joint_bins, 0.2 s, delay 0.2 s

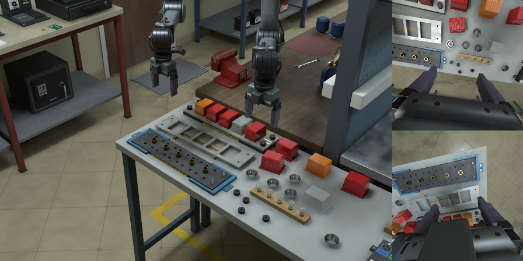R joints 8 -6 -38 90 -1 -100 40, 391 37 263, 0 0 -100, 0 -100 0, 94. L joints 1 4 32 105 10 -108 -41, 366 483 303, 0 0 -100, 0 100 0, 94. Torso joints 786. Base. Camera 1463 1240 1154, -59 -57 -56, -69 72 -1

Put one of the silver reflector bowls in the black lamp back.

128 128 128 128 128 128 128 255 128 128 128 128 128 128 128 255 128 139 134 128
